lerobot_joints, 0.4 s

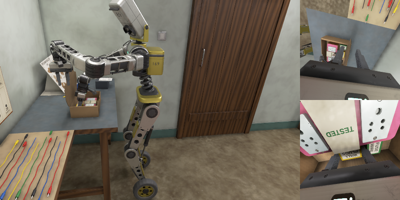R joints 63 9 -90 83 50 -79 77, 455 23 21, 24 1 -97, -1 100 0, 63. L joints 89 39 -77 88 90 -104 -41, 491 201 259, -2 0 -100, 100 1 -2, 36. Torso joints 448. Base. Camera 193 1317 657, -17 -89 -41, -99 16 5
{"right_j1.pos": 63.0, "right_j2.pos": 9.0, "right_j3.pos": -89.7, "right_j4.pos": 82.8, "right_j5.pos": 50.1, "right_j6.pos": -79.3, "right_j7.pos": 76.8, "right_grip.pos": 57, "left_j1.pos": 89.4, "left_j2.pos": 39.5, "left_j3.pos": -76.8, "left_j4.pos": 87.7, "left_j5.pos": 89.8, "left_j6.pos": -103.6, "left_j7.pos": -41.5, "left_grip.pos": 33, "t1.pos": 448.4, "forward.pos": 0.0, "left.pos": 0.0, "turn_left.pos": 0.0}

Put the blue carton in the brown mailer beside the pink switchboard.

{"right_j1.pos": 63.0, "right_j2.pos": 9.1, "right_j3.pos": -89.5, "right_j4.pos": 83.3, "right_j5.pos": 50.1, "right_j6.pos": -79.8, "right_j7.pos": 77.4, "right_grip.pos": 71, "left_j1.pos": 89.3, "left_j2.pos": 39.5, "left_j3.pos": -76.8, "left_j4.pos": 88.0, "left_j5.pos": 89.5, "left_j6.pos": -103.3, "left_j7.pos": -41.2, "left_grip.pos": 33, "t1.pos": 448.4, "forward.pos": 0.2, "left.pos": 0.1, "turn_left.pos": 0.0}
